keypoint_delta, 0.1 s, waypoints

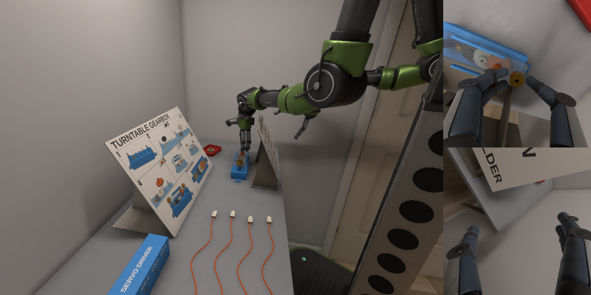R 311 271 921, -63 71 31, -63 -71 32, 126, tips 0 -75 146, 12 74 147, -12 74 147. L 104 359 854, 1 100 -1, -10 1 99, 29, tips 0 23 145, 12 -22 147, -12 -22 147. Base. Camera 443, 0 39 92, 100 -1 0

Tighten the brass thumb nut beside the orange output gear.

R499500499501500501502500503t500500500 L501500500492498507503500500t500501500i500499500m500500500 B500500500
